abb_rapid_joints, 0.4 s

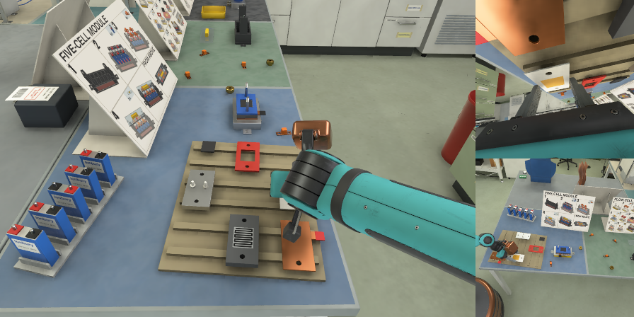R joints 62 -14 126 -43 40 65, 229 -530 46, -13 -68 -72, 98 -19 0, 57. Base. Camera 424 -61 541, -12 -75 -65, -99 14 2
MoveAbsJ [62.4,-14.2,125.8,-42.6,39.6,65.2], vmax, fine, tool0;
g_MoveTo 57.3;
Set_base [0.0,0.0,0.0];

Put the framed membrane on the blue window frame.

MoveAbsJ [65.4,-7.7,116.4,-37.7,39.8,57.3], vmax, fine, tool0;
g_MoveTo 52.4;
